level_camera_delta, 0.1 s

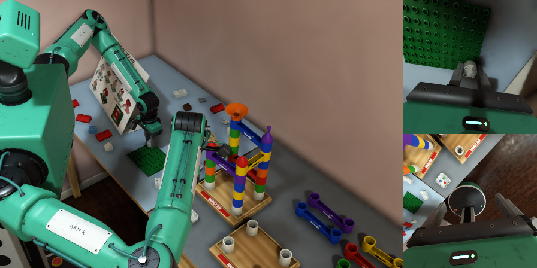R -17 867 791, 0 100 0, 8 0 -100, 110. L -189 1210 1349, 0 100 0, -63 0 78, 30. Base. Camera 1234, 1 65 76, 100 -2 0

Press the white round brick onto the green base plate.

R500499501500500500500 L500500500499500500490 B500500500
